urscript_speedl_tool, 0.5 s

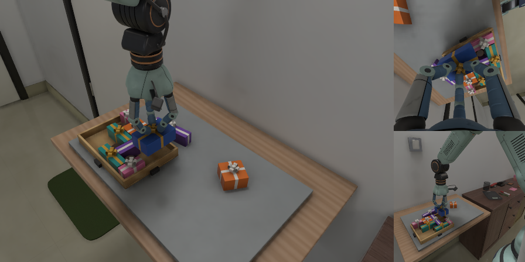R -88 400 495, 0 100 0, -97 0 24, 16, tips 0 -16 146, 15 9 146, -13 8 146. Base. Camera 528, 1 64 77, 100 -2 0

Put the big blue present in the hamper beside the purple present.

speedl(in_tool([-0.012, 0.014, 0.027, 0.00, 0.00, 0.04]), a=5)
rq_move(252)
set_thumb([0.000, 0.000, 0.000])
set_index([0.000, 0.000, 0.000])
set_middle([0.000, 0.000, 0.000])
set_base([0.000, 0.000, 0.000])
